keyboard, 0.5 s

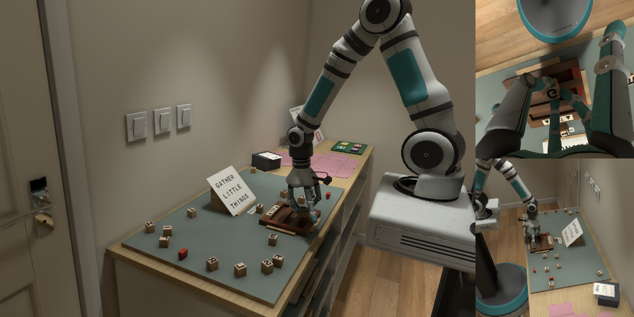R 236 478 989, 12 99 -6, -97 13 19, 23, tips 0 -19 147, 104 -34 137, 10 14 146, -13 18 147, -104 -34 137. Base. Camera 566, 1 30 96, 100 -3 0

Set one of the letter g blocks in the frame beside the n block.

> f1 x15
